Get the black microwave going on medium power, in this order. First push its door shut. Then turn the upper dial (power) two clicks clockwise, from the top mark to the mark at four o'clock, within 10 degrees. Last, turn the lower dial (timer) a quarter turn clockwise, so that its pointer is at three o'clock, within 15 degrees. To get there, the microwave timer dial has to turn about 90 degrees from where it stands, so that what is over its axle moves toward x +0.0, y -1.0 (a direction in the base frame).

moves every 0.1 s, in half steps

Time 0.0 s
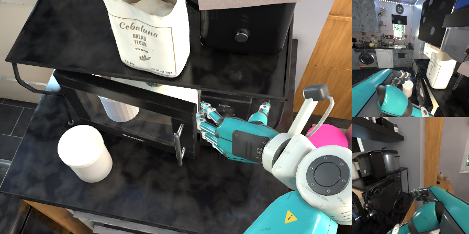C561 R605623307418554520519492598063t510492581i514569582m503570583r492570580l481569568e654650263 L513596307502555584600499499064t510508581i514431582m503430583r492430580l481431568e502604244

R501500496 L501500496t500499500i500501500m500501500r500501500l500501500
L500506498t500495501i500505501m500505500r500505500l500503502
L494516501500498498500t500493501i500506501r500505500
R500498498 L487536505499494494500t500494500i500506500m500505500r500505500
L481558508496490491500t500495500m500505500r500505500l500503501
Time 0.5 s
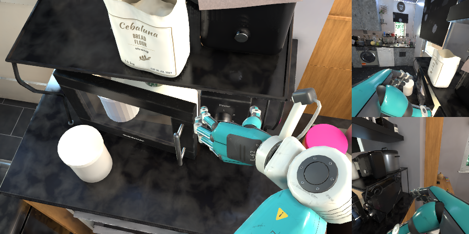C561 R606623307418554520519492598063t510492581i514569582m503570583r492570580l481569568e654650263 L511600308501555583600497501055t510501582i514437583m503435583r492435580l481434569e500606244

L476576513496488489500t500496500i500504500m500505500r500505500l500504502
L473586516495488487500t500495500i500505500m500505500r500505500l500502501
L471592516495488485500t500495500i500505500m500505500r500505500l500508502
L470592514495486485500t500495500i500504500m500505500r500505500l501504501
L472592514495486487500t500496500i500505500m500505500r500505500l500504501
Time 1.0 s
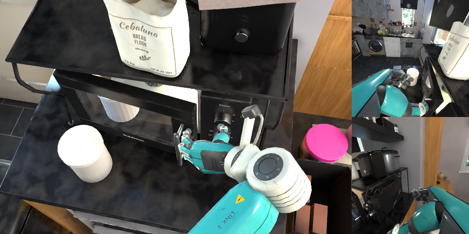C561 R605623307418554520519492598063t510492581i514569582m503570583r492570580l481569568e654650263 L504623313499559581598485513040t510494582i514444583m503443583r492443580l482442572e492618249

L474592514495486487500t500496500i500505500m500505500r500505500l500505500
L473594516495486485500t500496500i500505500m500505500r500505500
L472594514495486485500t500496500i500505500m500505500r500505500l500504500
L472592514493488487500t500496500i500505500m500505500r500505500l500505500e491542508
L474592514493488487500t500496500i500505500m500505500r500505500l500505500e496518501
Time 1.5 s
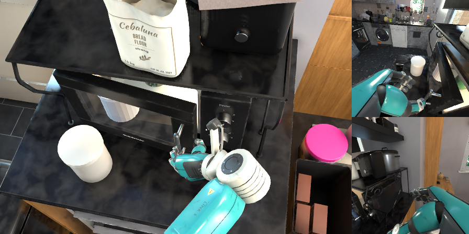C561 R605623308418554520519492598063t510492581i514569582m503570583r492570580l481569568e654650263 L497648318497563578593473525027t510488582i514452583m503451583r492451580l482449572e488633254

L474594512495486487500t500496500i500505500m500505500r500505500l500505500e499514506
L474594514495486487500t500495500i500505500m500505500r500505500l500505500e499524513
L474594514495486485500t500495500i500506500m500505500r500505500l500505500
L475592516495486485500t500495500i500506500m500505500r500505500l500505500
L479584519495488487500t500495500m500505500r500505500l500505500
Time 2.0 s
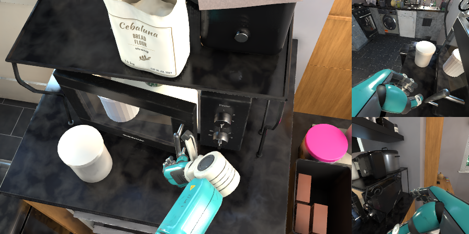C561 R605623308418554520519492598063t510492581i514569582m503570583r492570580l481569568e654650263 L490674323497567574585463538012t510481582i514461583m503459583r492459580l481457572e488639256

L487570525496490491500t500495500
L499550533496492493500t500495499i500503499m500502499e516564539
L509528541t501485494i500508497m500504498
L518510547500498498500t500499500i500499500m500501500
L524502546i500497501m500499501
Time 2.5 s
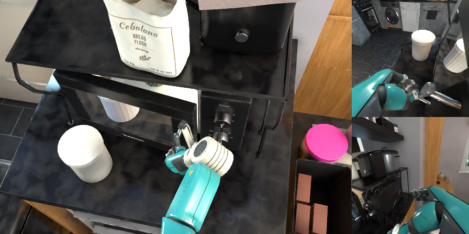C561 R605623307418554520519492598063t510492581i514569582m503570583r492570580l481569568e654650263 L490686335496570572579459544000t510472580i514464582m503464582r492462580l481461572e492654266

L525498542t500504502
L522498536
L514496526
L509496512
L505498503
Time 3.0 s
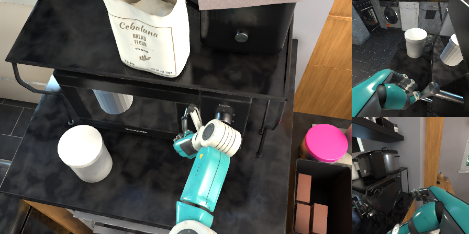C561 R605623308418554520519492598063t510492581i514569582m503570583r492570580l481569568e654650263 L494686343496570572580459544003t510476582i514463583m503463583r492462580l481461572e499659275

hold
L502498498
hold
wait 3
L503498493
L502496491
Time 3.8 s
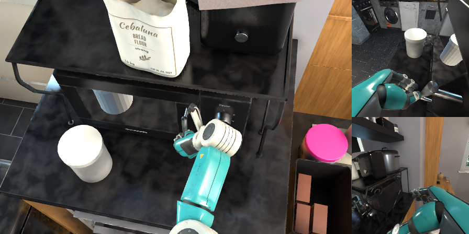C561 R605623308418554520519492598063t510492581i514569582m503570583r492570580l481569568e654650263 L494686343496570572580459544003t510476582i514463583m503463583r492462580l481461572e499659275

hold
hold
hold
L505498493504498497500t500510500i500490500m500490500r500493500l500492500
L505498487507494492500t500522500i500479500m500480500r500478500l501482500
L506500480511490485500t500524500i500477500m500477500r500478500l500481499
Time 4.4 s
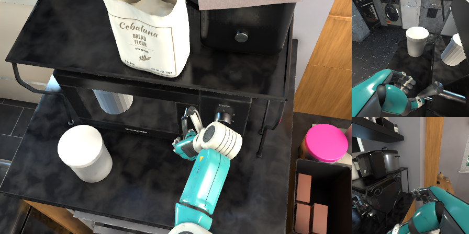C561 R605623308418554520519492598063t510492581i514569582m503570583r492570580l481569568e654650263 L495685341497567574577454545032t510490583i514448583m503448583r492448581l481448573e498659274

L509500476516488478500r500485500l500485498
L515498474519488476500r500492499l500492498e487512476
L517498476519486474500e502540479
L520496479519486472500i500499500e515558485
L521496483516488470500e524560489
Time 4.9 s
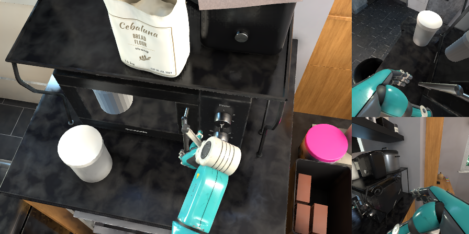C561 R605623307418554520519492598063t510492581i514569582m503570583r492570580l481569568e654650263 L499685337502554584557431544055t510502582i514437583m503437583r492436580l481436570e496665267

L522494487518488470500e529556494
L524494489518488470500e534552497
L524494489518488470500e536548499
L525494493516490468500e537542502
L526494497516492468500e538536504
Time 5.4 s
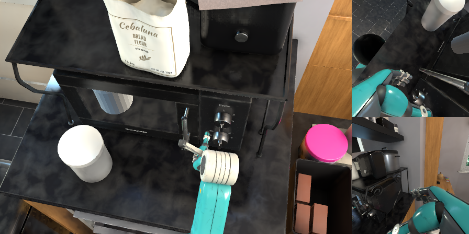C561 R605623307418554520519492598063t510492581i514569582m503570583r492570580l481569568e654650263 L505683335507540591530412536055t510502582i514437583m503437583r492436580l481436570e505678265

L525494501516494468500e538530506
L525494501516496468500e539526508
L525494503515496466500e539524508
L526496505513496467500e537520509
L524496507513498467500e537516511
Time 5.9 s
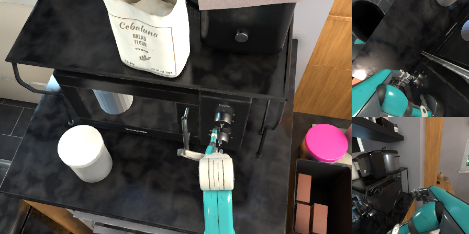C561 R605623307418554520519492598063t510492581i514569582m503570583r492570580l481569568e654650263 L511682337513524596500403524055t510502582i514437583m503437583r492436580l481436570e514685267

L519496510513498467500e540514514
L515498513513498467500e543510518
L514500518513500465500e541504522
L512500520513502465500e537498523
L510500520511504467500e527494521
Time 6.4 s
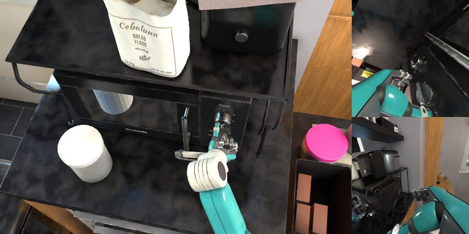C561 R605623308418554520519492598063t510492581i514569582m503570583r492570580l481569568e654650263 L515682342518508598469406513055t510502582i514437583m503437583r492436580l481436570e525687271

L506500519510504469500
L503500514508502478500
L502500508505502485500
hold
L502498500502500498500
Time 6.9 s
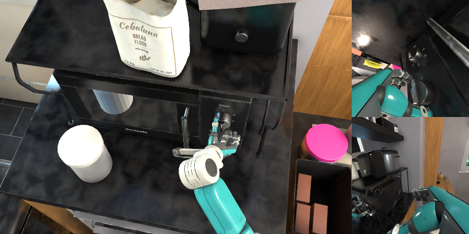C561 R605623307418554520519492598063t510492581i514569582m503570583r492570580l481569568e654650263 L516682345521500598455411509055t510502582i514437583m503437583r492436580l481436570e527686273

L502498498
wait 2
L501500504t500496500i500504500m500505500r500506500l500504502
L500500512
L500498512i500504500m500505500r500506500l500504501
L502498508t500497500i500504500m500505500r500506500l501505501
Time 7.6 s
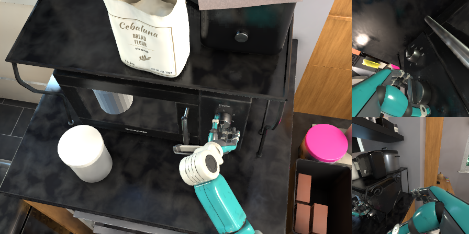C561 R605623307418554520519492598063t510492581i514569582m503570583r492570580l481569568e654650263 L516682347521500598455411509047t510498582i514441583m503442583r492442580l481440572e527685275

Lt500497500m500505500r500505500l500505500
Lt500497500i500504500m500505500r500505500l500505500
Lt500497500i500504500m500505500r500505500l500504500
Lt500497500i500504500m500501500r500505500l500505500
Lt500497500i500505500r500505500l500505500
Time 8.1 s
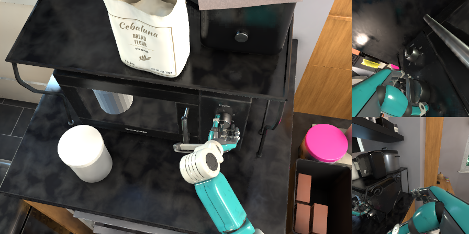C561 R605623307418554520519492598063t510492581i514569582m503570583r492570580l481569568e654650263 L516682348521500598455411509037t510494582i514446583m503447583r492451580l482449572e527685275

Lt500496500i500501500r500504500l500504500
Lt500496500r500505500l500505500
L500498498501500504500t500500499r500500501l500501500
L500498498504500518500t500491499i500507499m500504499r500498500l500499500
L502498498507500533500t501481496i500512498m500507498
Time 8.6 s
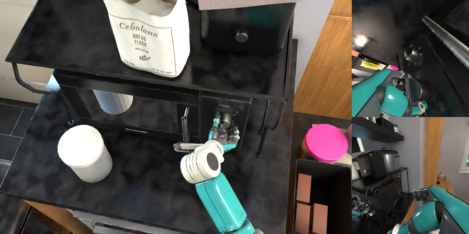C561 R605623307418554520519492598063t510492581i514569582m503570583r492570580l481569568e654650263 L516682348521500598460409508035t510491582i514447583m503447583r492454581l482453572e527685275

L502498498511500555500t501483497
L499498496515500572500t501482496i499513498m500508499r500502500l500501500
L501498496516500578500t501481496
L502498498517500580500
L502498498517500580500t501478494i500514497m501508498e491514475
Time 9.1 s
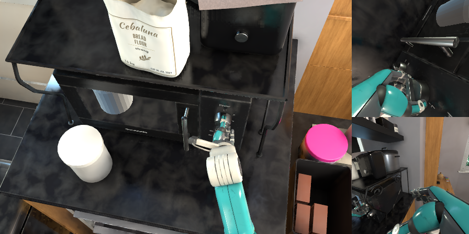C561 R605623307418554520519492598063t510492581i514569582m503570583r492570580l481569568e654650263 L516682348520500598521402496032t511490582i514448583m502448583r492454580l482453572e526689269

L501498496517500580500t501477494i500515497m501509498
L500500498517500580500
L500500498517500580500t501475492i499516496m500509497
L501498496517500580500i499515496e496506480
L500498498517500580500
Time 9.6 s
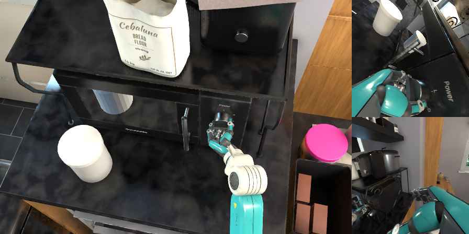C561 R606623307418554520519492598063t510492581i514569582m503570583r492570580l481569568e654650263 L516682348520500598581444483032t510490582i514448583m502448583r492455580l482453572e524692262

L500500498516500578500r500504499
L499500496516500576500e506508489
L499500496513500565500
L500500498510500547500m501509498r501500500
L500500498505500523500
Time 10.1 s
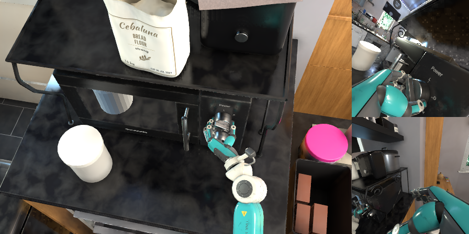C561 R605623307418554520519492598063t510492581i514569582m503570583r492570580l481569568e654650263 L516682348521500598598504479032t510490582i515448583m502448583r491456580l482453572e526694259

hold
L500498498t500476493r500502499
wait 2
Lt500487498i499508499m500505499r500501500
Lt501500500i500499500m500501500r500500501
Lt500502500i500498500m500498500r500497500l500498500
Lt500503500i500496500m500496500r500495500l500495500
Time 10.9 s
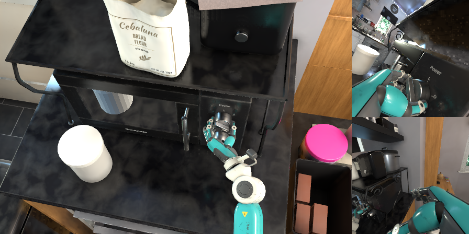C561 R605623307418554520519492598063t510492581i514569582m503570583r492570580l481569568e654650263 L516682348521500598598507479035t511492582i515446583m502447583r492455580l482453572e526694259

Lt500511500i500490500m500490500r500487500l500488500
L499498496t499511500i500490500m500490500r500486501l500486498
Lt499507500i499495500m500494500r500487500
Ll500495498
L499498494502500498500t500499500
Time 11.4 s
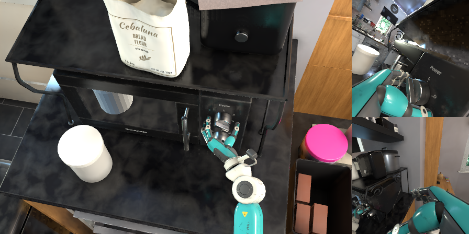C561 R605623307418554520519492598063t510492581i514569582m503570583r492570580l481569568e654650263 L516682348521500598598506479056t510502582i514437583m502437583r492437581l482439571e526694258

L498498492501500494500
L497498486497500484500
L496498478495498475500
L495498475493500469500
L494498473493500465500e483498487
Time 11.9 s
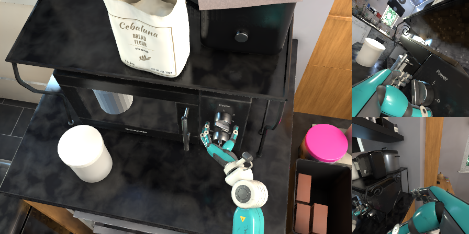C561 R605623307418554520519492598063t510492581i514569582m503570583r492570580l481569568e654650263 L515682345520500598597489480055t510501582i514437583m502437583r492436580l481437570e524694256

L496500472492500463500e483498487
L497504474492500463500
L497510478492500463500
L496514482492500463500
L497518484492500463500
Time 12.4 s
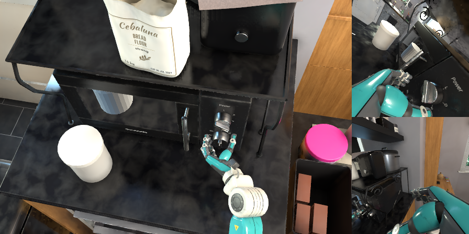C561 R605623307418554520519492598063t510492581i514569582m503570583r492570580l481569568e654650263 L514684339520500598588456482055t510501582i514437583m502437583r492436580l481437570e522695252

L497522486492500463500
L498524490492500463500e497498496
L499524494492500463500e502500502
L499526496493500465500e515504505
L501528496493500465500e518506507
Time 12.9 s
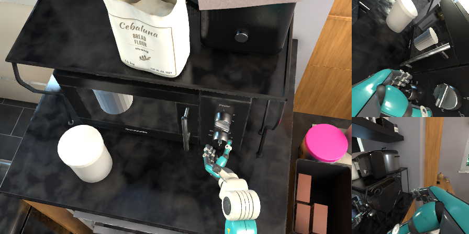C561 R605623307418554520519492598063t510492581i514569582m503570583r492570580l481569568e654650263 L514690337520500598570430486055t510501582i514437583m502437583r492436580l481437570e523695251

L501526496492500463500
L500526498492500463500
L500528498492500463500
L500528498492500463500
L500526498492500463500
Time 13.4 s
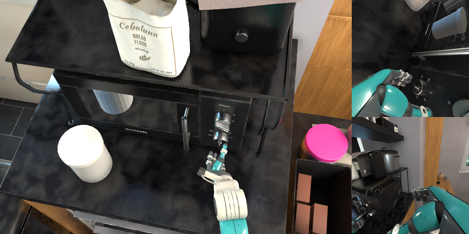C561 R605623307418554520519492598063t510492581i514569582m503570583r492570580l481569568e654650263 L514698337521500598539408492055t510501582i514437583m502437583r492436580l481437570e524695251

L500526502492500463500
L503524505492500463500
L502520508493500465500
L502518510493500465500e492492520
L502514512492500463500
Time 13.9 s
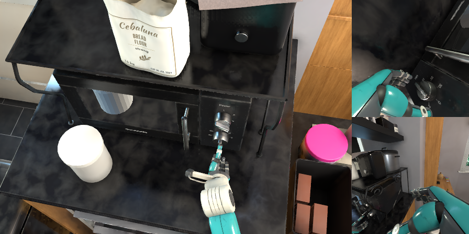C561 R605623307418554520519492598063t510492581i514569582m503570583r492570580l481569568e654650263 L514705339521500598507400499055t510501582i514437583m502437583r492436580l481437570e524694255

L503510514492500463500
L505504513492500463500
L505500515493500465500
L505498515493500465500
L502498512494500471500
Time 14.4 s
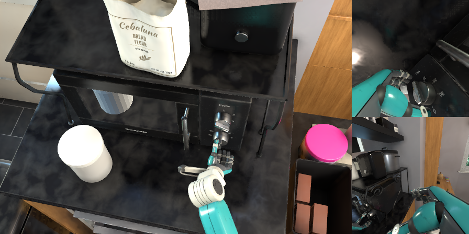C561 R605623307418554520519492598063t510492581i514569582m503570583r492570580l481569568e654650263 L515706344521500598473404506055t510501582i514437583m502437583r492436580l481437570e523692262

L502498508496500480500
L503498504498500488500
hold
hold
L501498504t500496500i500504500m500504500r500505500l501505502
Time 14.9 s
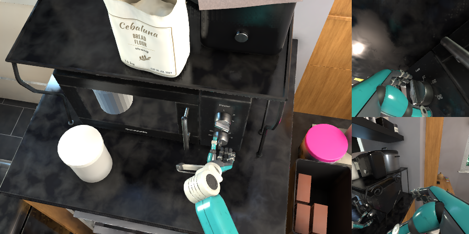C561 R605623307418554520519492598063t510492581i514569582m503570583r492570580l481569568e654650263 L516706346521500598463407508055t510501582i514437583m502437583r492436580l481437570e523691264

L502498512
L502498512t500496500i500504500m500504500r500505500l500505501
L504498507t500496500i500504500m500505500r500505500l500505500
L502498502t500496500i500504500m500505500r500505500l500504500
Lt500496500i500504500m500505500r500505500l500505500
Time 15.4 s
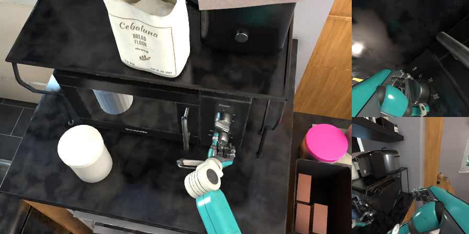C561 R605623308418554520519492598063t510492581i514569582m503570583r492570580l481569568e654650263 L516706348521500598463407508042t510495582i514444583m502444583r492445580l482445572e523689267

Lt500496500i500504500m500505500r500505500l500505500
Lt500496500i500504500m500505500r500505500l500504500
Lt500496500i500505500m500501500r500505500l500505500
Lt500499500i500501500l500501500
Lt500489498i500505499m500504498
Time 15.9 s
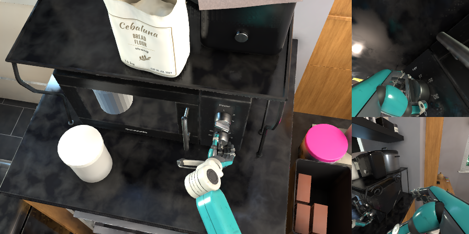C561 R605623307418554520519492598063t510492581i514569582m503570583r492570580l481569568e654650263 L516706348521500598463407508035t510492582i514447583m502447583r492452580l482452572e523689267

L500498498503500504500t501480495i500510498m501507498
L500498498506500519500t502475493i500513498m501509498
L501498496508500537500
L501498496513500561500t501479495i499513498m500510498r500502500l500502500
L500498498516500578500t501483496i499511498m500509498
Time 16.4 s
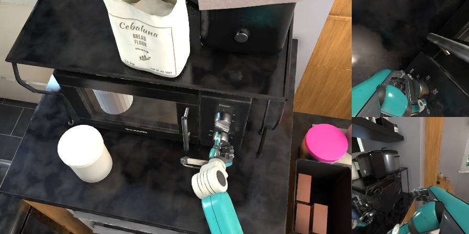C561 R605623307418554520519492598063t510492581i514569582m503570583r492570580l481569568e654650263 L516706348521500598489401502032t511490582i514447583m503448583r492453580l482451572e524691264

L500498498518500586500
L502498498518500588500
L500498498518500588500t500482496r500503499
L500498498518500588500
L497498496521500590500e536508495
